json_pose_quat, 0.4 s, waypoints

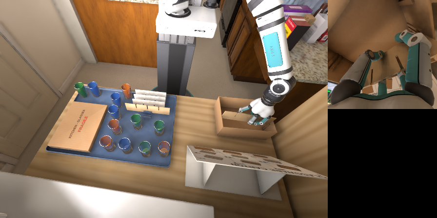R 533 460 874, 9 -1 -100, 100 2 9, 3, tips 0 -7 146, 55 -18 147, 6 9 145, -7 9 145, -55 -18 147. Base. Camera 986 47 1552, -56 -6 -83, -14 99 2
{"arm": {"position": [0.533, 0.460, 0.874], "rotation": [0.035, 0.701, 0.712, 0.028], "gripper": 0.003, "thumb": [0.000, -0.007, 0.146], "index": [0.055, -0.018, 0.147], "middle": [0.006, 0.009, 0.145], "ring": [-0.007, 0.009, 0.145], "little": [-0.055, -0.018, 0.147]}, "base": [0.000, 0.000, 0.000]}

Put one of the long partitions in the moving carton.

{"arm": {"position": [0.534, 0.460, 0.878], "rotation": [0.035, 0.696, 0.717, 0.029], "gripper": 0.000, "thumb": [0.000, -0.001, 0.143], "middle": [0.003, 0.004, 0.142], "ring": [-0.003, 0.005, 0.142]}}
